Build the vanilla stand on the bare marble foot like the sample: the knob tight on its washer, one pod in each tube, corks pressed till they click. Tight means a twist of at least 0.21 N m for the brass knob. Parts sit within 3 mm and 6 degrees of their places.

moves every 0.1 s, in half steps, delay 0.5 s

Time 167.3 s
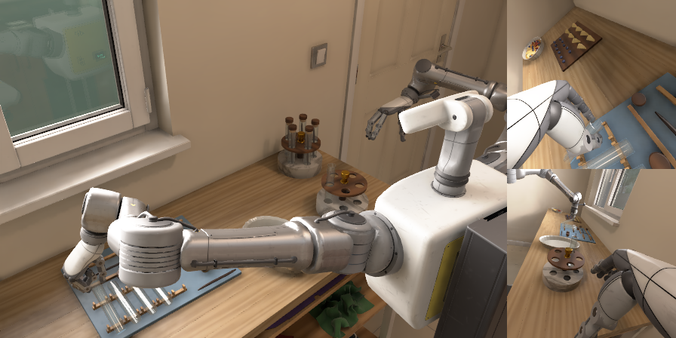C533 R618694601488593465403482484104t509490633i525612635m506613635r489613631e705650561 L403713455515598512577481560011t515469634i517430635m507452570r489454562e462632391

L504432496t500493498
L501452499t500494498
L501472499t500493499
Lt500493499
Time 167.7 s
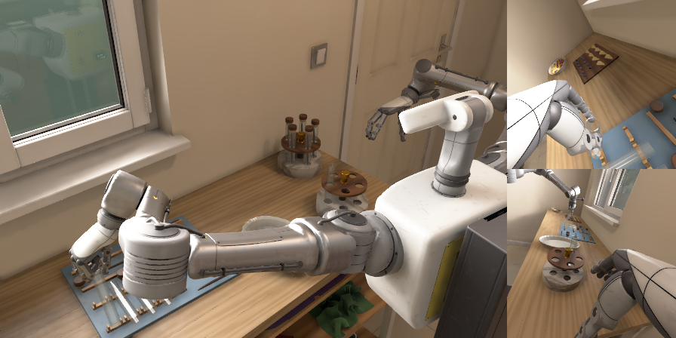C533 R618694601488593465403482484104t509490633i525612635m506613635r489613631e705650562 L409697449499600501579500562011t515468634i517430635m507452570r489454561e465630384

Lt500493499
Lt500493498
Lt500493498
Lt500493498
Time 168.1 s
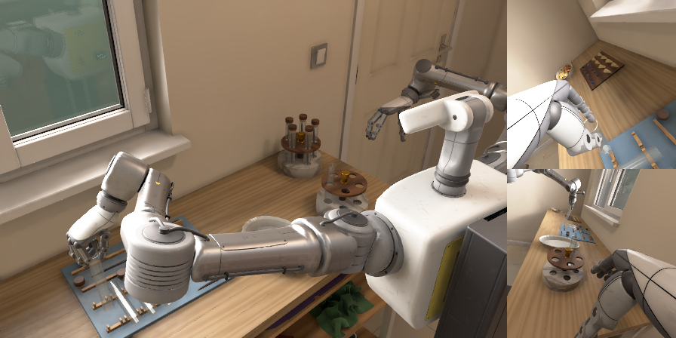C533 R618694602488593465403482484104t509490633i525612635m506613635r489613631e705650562 L409688449500600500579500561011t515468634i517431635m507452570r489454561e467629382

Lt500493498
L500498497t500493499
Lt500493499
Lt500493499
